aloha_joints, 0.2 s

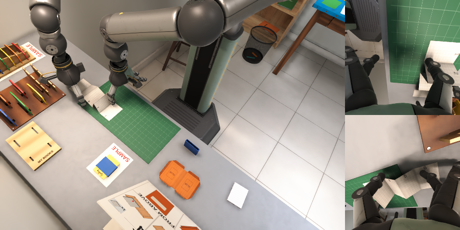R joints 89 32 -122 82 -49 9 -110, 582 -200 23, 3 17 -99, -31 -94 -16, 79, tips 0 -50 145, 23 103 129, 0 47 147, -23 102 129. L joints 86 -7 -117 79 -63 3 -3, 450 -87 19, -4 0 -100, 100 0 -4, 106, tips 0 63 145, 23 -101 130, 0 -61 147, -23 -101 130. Torso joints 807. Base. Camera 798 356 750, -46 -26 -85, -63 77 10
[1.495, -0.126, -2.045, 1.373, -1.096, 0.050, -0.050, 0.84, 0.000, 0.063, 0.145, 0.023, -0.101, 0.130, 0.000, -0.061, 0.147, -0.023, -0.101, 0.130, 1.561, 0.563, -2.133, 1.422, -0.860, 0.152, -1.922, 0.63, 0.000, -0.050, 0.145, 0.023, 0.103, 0.129, 0.000, 0.047, 0.147, -0.023, 0.102, 0.129, 0.807, 0.000, 0.000, 0.000]

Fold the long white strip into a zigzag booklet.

[1.491, -0.129, -2.047, 1.360, -1.095, 0.064, -0.061, 0.83, 0.000, 0.061, 0.145, 0.023, -0.103, 0.129, 0.000, -0.062, 0.146, -0.023, -0.103, 0.129, 1.557, 0.566, -2.133, 1.421, -0.853, 0.155, -1.926, 0.64, 0.000, -0.049, 0.144, 0.023, 0.103, 0.129, 0.000, 0.048, 0.147, -0.023, 0.102, 0.129, 0.806, 0.000, 0.000, 0.000]
